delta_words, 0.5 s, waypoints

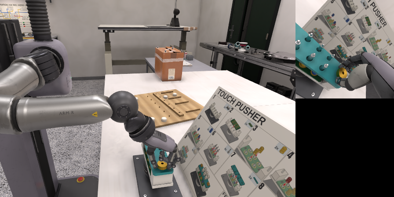R 43 357 395, 0 100 1, 100 0 6, 19, tips 10 24 104, 21 54 105, 5 57 105, -9 36 47. Base. Camera 1220, 1 39 92, 100 -2 0

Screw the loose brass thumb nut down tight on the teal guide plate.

R right 1 down 1 near 2 cw 65 close 19t507511497i498492498m500492497r500500500 B500500500
